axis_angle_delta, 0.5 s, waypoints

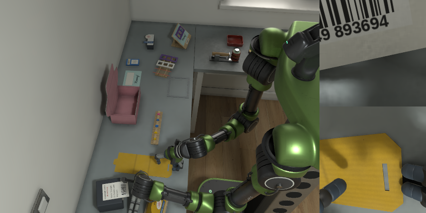R 435 -1 20, 30 -1 -95, -95 3 -30, 62, tips 0 -39 137, 12 40 139, -12 40 139. L 558 149 0, 23 3 -97, -1 -100 -4, 126, tips 0 103 127, 12 -102 129, -12 -102 129. Base. Camera 372 678 1300, 9 -63 -77, -99 -13 -1

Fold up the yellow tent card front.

right position: 0.9 -0.1 0.2; rotation: -0.23 -0.97 -0.13 0.6; gripper: 6.1; thumb: 0.0 -0.1 0.1; index: 0.0 -0.1 0.1; middle: 0.0 -0.2 0.1
left position: 0.0 0.1 -0.5; rotation: 0.99 0.16 0.00 2.0; thumb: 0.0 -0.2 0.2; index: 0.0 0.0 0.0; middle: 0.0 0.0 0.0
base: 0.0 0.0 0.0
